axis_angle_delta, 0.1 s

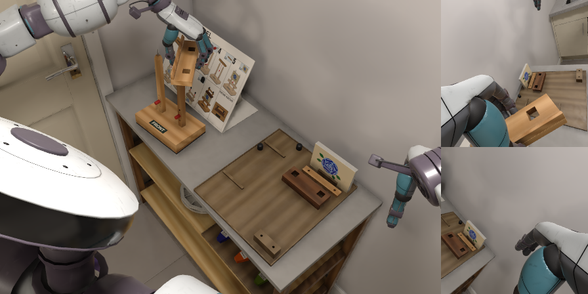R 576 -387 422, 0 0 -100, 100 0 0, 119, tips 21 -14 152, 30 130 154, 6 130 155. L 735 271 400, -5 3 -100, -44 90 5, 53, tips 22 -20 153, 30 -93 154, 6 -94 154. Base. Camera -27 -307 1129, 55 34 -76, 52 -86 0

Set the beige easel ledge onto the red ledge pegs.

right position: 0.0 0.0 0.0; thumb: 0.0 0.0 0.0
left position: 1.2 2.1 0.0; rotation: 0.07 -0.02 1.00 10.0; gripper: 3.9; thumb: 0.2 -2.9 -0.6; index: 0.0 1.9 -0.4; middle: 0.0 1.1 -0.3
base: 0.0 0.0 0.0
